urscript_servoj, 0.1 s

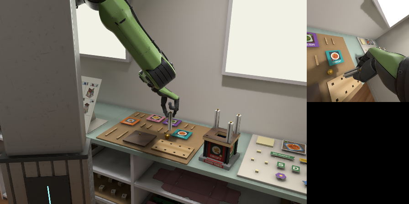R joints -19 37 101 -95 94, 260 -467 163, -20 0 -98, 1 -100 0, 5, tips 15 32 124, 15 61 126, 6 44 68, -10 41 61. Torso joints 893. Base. Camera -943 -243 685, 93 -11 -35, -11 -99 1
servoj([-0.3341, 0.6537, 1.7591, -1.6509, 1.6411])
rq_move(241)
set_thumb([0.015, 0.032, 0.124])
set_index([0.015, 0.061, 0.126])
set_middle([0.006, 0.044, 0.068])
set_ring([-0.010, 0.041, 0.061])
set_torso([0.893])
set_base([0.000, 0.000, 0.0000])

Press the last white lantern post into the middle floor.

servoj([-0.4667, 0.7627, 1.8518, -1.4848, 1.5508])
rq_move(255)
set_thumb([0.015, 0.039, 0.123])
set_index([0.016, 0.054, 0.124])
set_base([0.000, 0.000, 0.0002])
